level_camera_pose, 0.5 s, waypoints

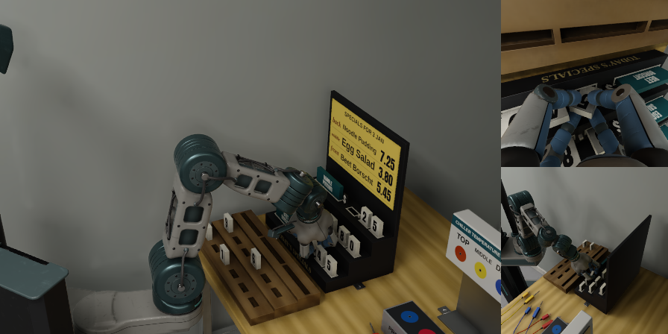R 162 1030 1439, 14 86 49, 38 -50 78, 20, tips 0 -19 157, 20 0 157, 0 20 157, -19 0 157. Base. Camera 1101, 0 49 87, 100 0 0
R541758610514586549538450578020t500500500i500500500m500500500r500500500 B500500500

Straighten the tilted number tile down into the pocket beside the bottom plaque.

R539755612526594520534471590006t500507497i489500495m500489495r512500494
